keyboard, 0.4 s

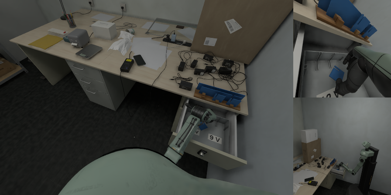R 392 786 410, 5 100 2, 90 -5 42, 37, tips 19 18 138, 20 95 139, 8 52 89, -13 49 79. Base. Head -18 52. Camera 858, 0 79 62, 100 0 0

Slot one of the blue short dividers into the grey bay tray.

> d17 f31 s6 k1 e2 j1 thumb 1 0 -1
